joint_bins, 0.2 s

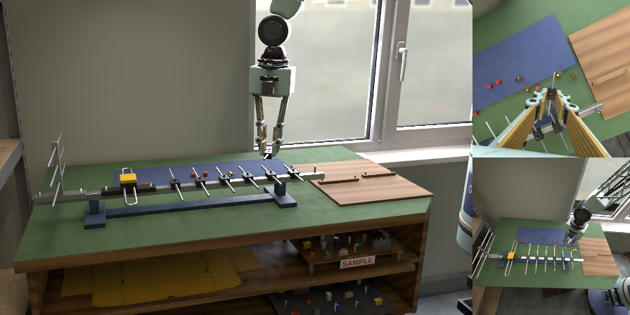R joints 28 38 118 -1 23 95, 626 -321 922, 2 -2 -100, -85 53 -2, 23. Torso joints 157. Base. Camera 1046 933 1293, -23 -93 -29, -97 24 0

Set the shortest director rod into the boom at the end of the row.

123 117 151 129 116 86 0 128 128 128 128
